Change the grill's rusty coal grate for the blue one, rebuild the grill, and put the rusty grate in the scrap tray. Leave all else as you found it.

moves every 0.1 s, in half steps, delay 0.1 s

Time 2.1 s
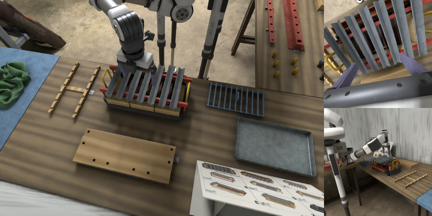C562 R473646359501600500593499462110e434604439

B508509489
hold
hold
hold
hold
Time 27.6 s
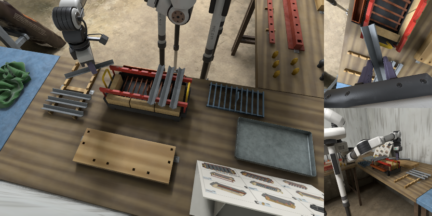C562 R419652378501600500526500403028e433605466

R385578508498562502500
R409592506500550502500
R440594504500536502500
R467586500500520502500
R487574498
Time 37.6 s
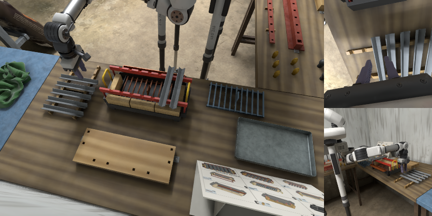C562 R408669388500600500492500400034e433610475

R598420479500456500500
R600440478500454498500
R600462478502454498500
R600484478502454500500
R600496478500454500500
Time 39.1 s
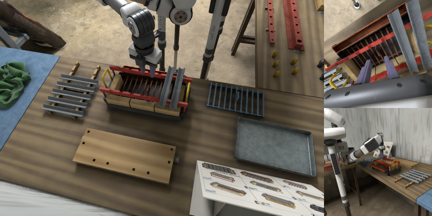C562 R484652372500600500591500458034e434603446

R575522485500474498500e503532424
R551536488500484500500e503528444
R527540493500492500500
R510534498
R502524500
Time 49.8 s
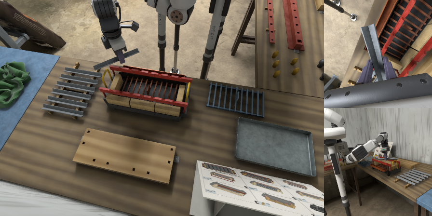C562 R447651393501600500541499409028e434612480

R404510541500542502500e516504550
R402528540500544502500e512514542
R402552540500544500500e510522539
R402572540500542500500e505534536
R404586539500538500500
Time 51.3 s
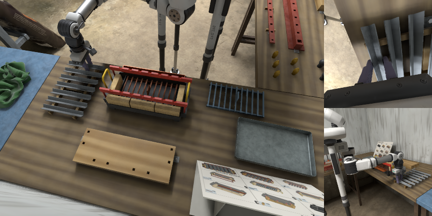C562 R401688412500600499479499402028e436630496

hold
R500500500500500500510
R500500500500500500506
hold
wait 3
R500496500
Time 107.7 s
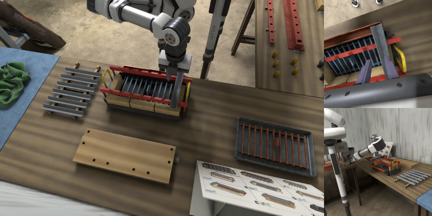C562 R506656368501600500596499472034e437606426

R392500533500544500500
R388500534500546500500e482508607
R388500534500546500500e490506604
R388500534500546500500e497506596
R388500534500546502500
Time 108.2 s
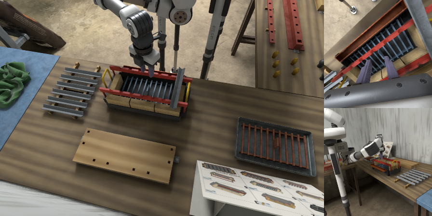C562 R475655378502600500575499434034e430610458

R388500534502546502500
R388500534502548500500
R388500534500548500500
R389500536500546502500
R388508534500546502500
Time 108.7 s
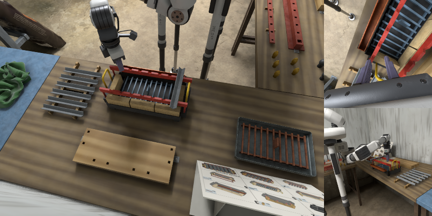C562 R448656386502600500544499410034e432612474

R388522534500546502500
R375548537501550504500
R380574534500548502500
R392582531500544502500
R400584532500538502500
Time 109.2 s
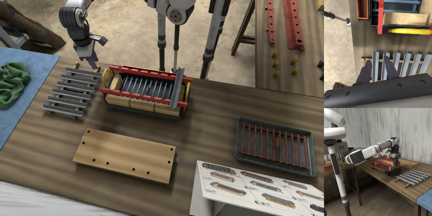C562 R415667396502600499499499400034e433620484

R417578524500528502500
R442568515500518502500
R469554506500510502500
R488542500
R498526500
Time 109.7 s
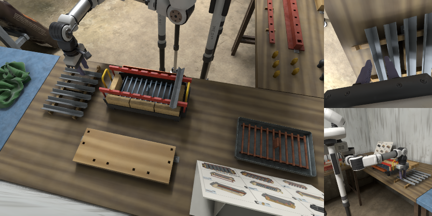C562 R399685401501600500479500402034e432628485

R500516500
hold
hold
hold
R502500500500500500485
hold
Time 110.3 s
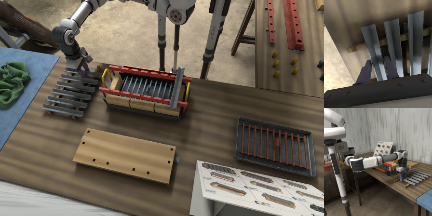C562 R399688401501600500479500402034e432629485

hold
hold
hold
hold
R500498500
R500486500
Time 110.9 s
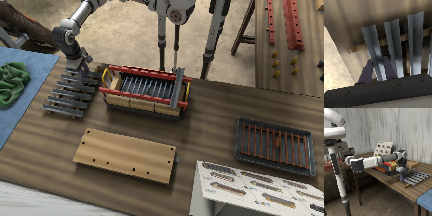C562 R399688401501600500479500402028e432629485

R502468498
R515440495500496500500
R535420489500488500500
R559408480500480500500
R580406474500472500500
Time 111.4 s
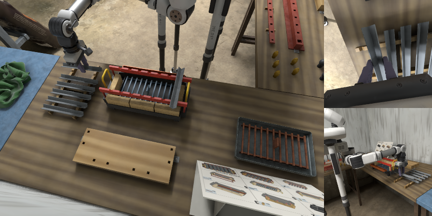C562 R406672399501600500487500401028e433621485

R594408469500462500500
R598412469500456500500
R598428469500454500500
R598448469500454500500
R598474469502454500500e495484466
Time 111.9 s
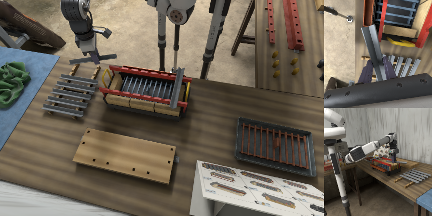C562 R429652392500600500521500402028e434612481

R598490469502454500500e493490465
R598498469500452498500e492496457
R598500469500452498500e490498451
R597500467500454500500e491498443
R597500467500454500500e493496434
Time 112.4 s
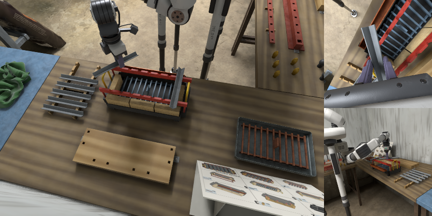C562 R457650382500600500564500423028e431609466

R598500469500454498500e497494431
R598500469500454498500
R598500469500454500500
R598500469500454500500
R596500469500458500500
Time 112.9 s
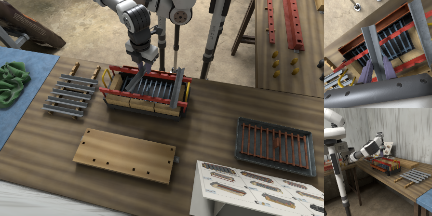C562 R484650374500600501590500457028e432608445

R592506470500464500500
R577522475500474500500
R555538481498482498500
R529542490498490498500e503512475
R509538496e498510492
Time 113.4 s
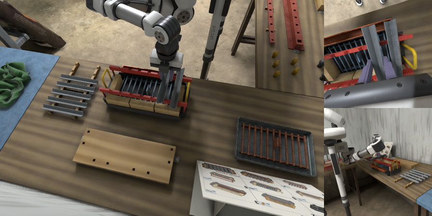C562 R501657368500600500598500479028e435608428

R502526500
R500516500
hold
hold
hold
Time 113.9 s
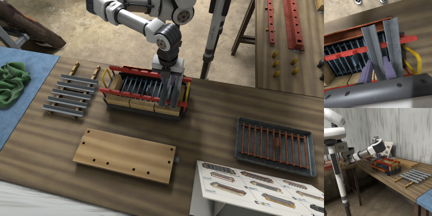C562 R501661368500600500598500479028e435610428

R500502502
R498504502500500500510
R498504502500500500506
hold
hold
hold
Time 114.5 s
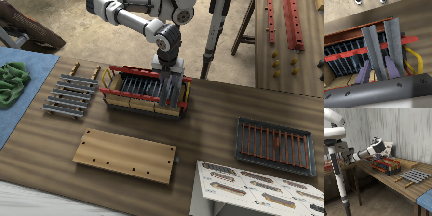C562 R501662368500600500598500479034e434610429

hold
R500496500
R500486500
R496472501500502500500
R482458503500506500500
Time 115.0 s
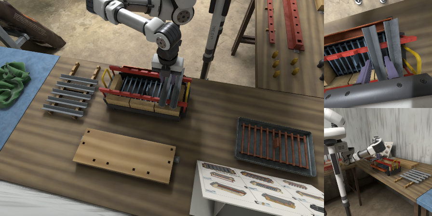C562 R501660368500600500598500479034e434610429

R463452507500512500500
R436466515500522500500
R414486519500532500500
R402498521500540500500
R398500520500544500500e491502581
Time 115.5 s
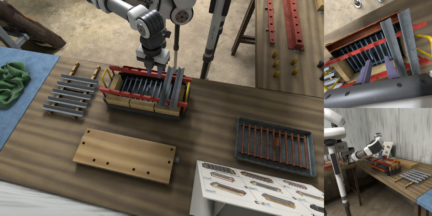C562 R483652372501600500590499456034e431609445

R398500520500546500500
R398500522500546500500
R398500522500546500500
R398500522502548502500
R398500522500548502500
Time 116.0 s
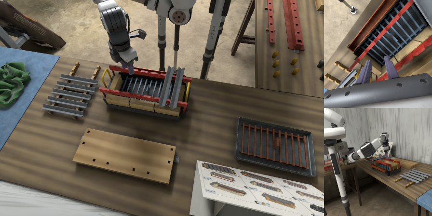C562 R456652378501600500563499422034e431610463

R398500522500546502500
R398500522500546500500e507496537
R398504520500548500500
R396520520500548500500
R398540520500546502500
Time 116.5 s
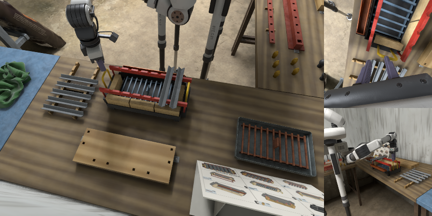C562 R428654384502600500524500403034e432611472

R396564522500546502500
R398580522498544502500
R402588519498540500500
R410586518500534500500
R433578513500524502500
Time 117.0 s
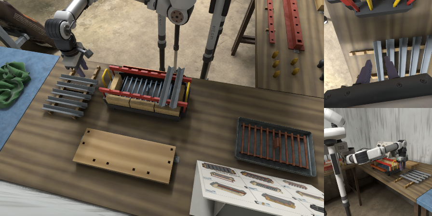C562 R402674389502600500485500401034e430621475

R457566508500514502500
R480552502
R494540499
R500526498
R500516500
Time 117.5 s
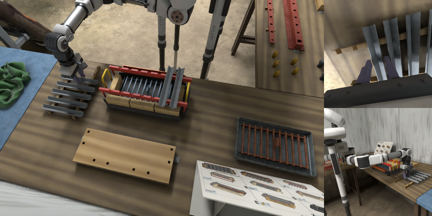C562 R396687391501600500479500402034e429627474

R502508500
hold
R500500500
hold
R500500500500500500485
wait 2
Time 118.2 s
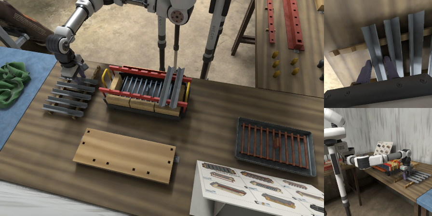C562 R396688391501600500479500402034e429628475

hold
R500498500
R500486500
R502468500
R512442498500496500500
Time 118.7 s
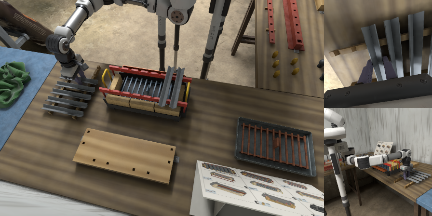C562 R396686391501600500479500402028e429626475

R526420495500490500500
R553408488500480500500
R577406485500470500500
R592406482500458500500
R600410478500452500500
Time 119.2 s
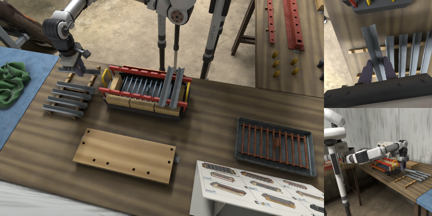C562 R409665388501600500497500400028e431615475

R604430478500448500500
R604452478502448500500
R602474478502448500500
R604492478500448500500
R604500478500448498500
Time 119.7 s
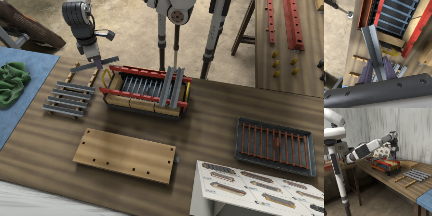C562 R436651382500600500543500410028e432610469

R602500478500448498500
R602500478500448500500e495498454
R602500478500448500500e498494447
R604500478500448500500e499494441
R602500478500450498500e501496433
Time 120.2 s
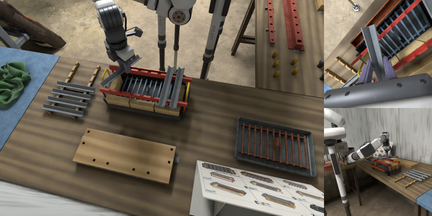C562 R461651377500600500577500437028e431610460

R600502478500452498500
R596506479500456500500
R578522483500466500500
R557538487500478500500
R531544494500488500500
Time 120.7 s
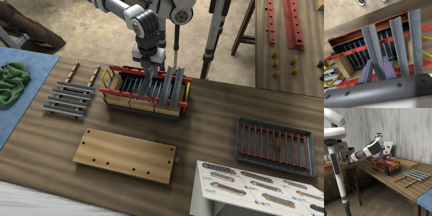C562 R487654371500600501597500475028e432610439

R512538498
R502526500
R500514500
R500506500
hold
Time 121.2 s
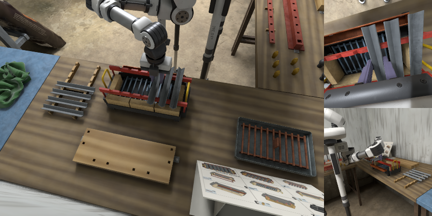C562 R490662370500600500598500479028e431613437

hold
R498502500500500500510
R498502500500500500506
hold
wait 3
R502492500
